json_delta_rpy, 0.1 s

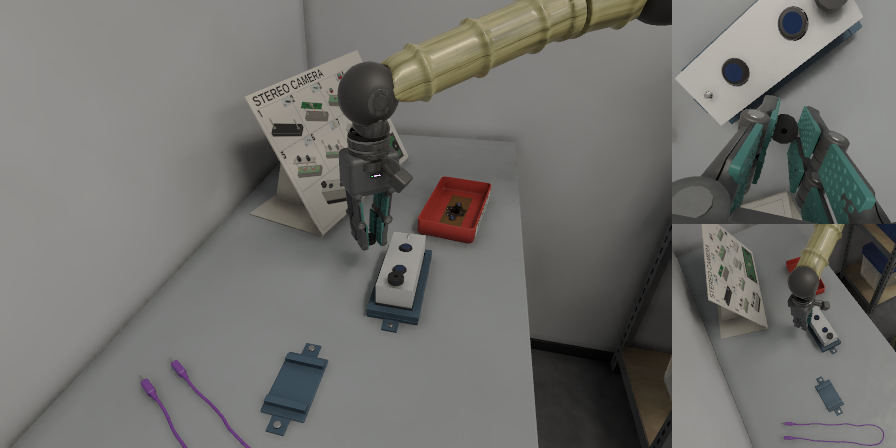R 855 -138 84, 1 -1 -100, 70 72 0, 20. Camera 610 433 498, 40 -74 -54, -89 -45 -5

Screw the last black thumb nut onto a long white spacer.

{"arm": {"position": {"x": -7.7, "y": -6.6, "z": 5.5}, "rotation": {"roll": 0.3, "pitch": 0.5, "yaw": 11.4}, "grip": 0.15}}
